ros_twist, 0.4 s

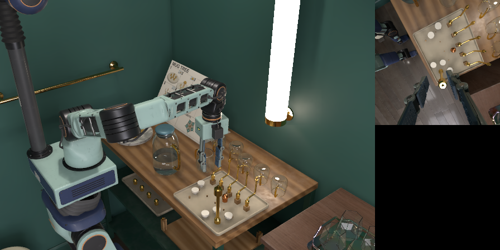R 372 -276 1041, 0 2 -100, 98 -19 0, 46. Base. Camera -392 -1197 1894, 51 70 -51, 80 -59 -2

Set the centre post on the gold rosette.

twist: {linear: {x: -0.008, y: -0.104, z: -0.077}, angular: {x: -0.01, y: 0.01, z: 0.11}}
gripper: {position: 0.046}
cmd_vel: {linear: {x: 0.000, y: 0.000}, angular: {z: 0.000}}
